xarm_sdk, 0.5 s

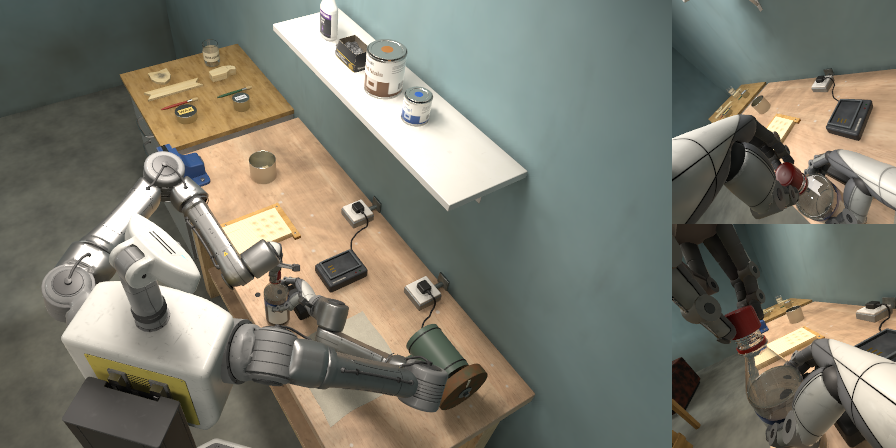R 456 -109 129, -14 81 -57, 98 17 0, 59, tips 13 14 134, 26 90 135, 7 91 135, -11 89 131. L 458 -107 253, 0 0 -100, -97 -25 0, 25, tips 15 -29 134, 26 -70 135, 8 -70 135, -11 -47 60. Camera -466 -483 1566, 65 14 -74, 25 -97 3
right.set_servo_cartesian([456.3, -108.8, 128.9, -179.8, -55.1, 99.8])
right.set_gripper_position(488)
right.move_thumb(12.7, 14.3, 133.7)
right.move_index(25.6, 89.5, 135.4)
right.move_middle(7.3, 90.6, 135.1)
right.move_ring(-10.6, 89.4, 131.0)
left.set_servo_cartesian([458.3, -107.0, 252.7, -179.8, 0.2, -75.6])
left.set_gripper_position(206)
left.move_thumb(15.0, -28.8, 134.0)
left.move_index(26.5, -69.9, 135.1)
left.move_middle(7.6, -70.3, 135.0)
left.move_ring(-10.9, -46.8, 60.3)

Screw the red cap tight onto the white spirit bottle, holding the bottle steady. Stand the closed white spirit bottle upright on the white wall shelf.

right.set_servo_cartesian([455.6, -109.5, 123.4, -179.5, -55.0, 99.5])
right.set_gripper_position(365)
right.move_thumb(14.7, 46.3, 126.7)
right.move_index(23.6, 73.6, 133.4)
right.move_middle(6.4, 80.7, 133.2)
right.move_ring(-11.5, 84.5, 131.0)
left.set_servo_cartesian([458.4, -106.1, 238.7, -179.8, 0.2, -75.5])
left.set_gripper_position(84)
left.move_thumb(18.1, -70.1, 115.7)
left.move_index(22.2, -46.6, 126.2)
left.move_middle(6.0, -49.5, 125.6)
left.move_ring(-10.9, -46.9, 60.3)
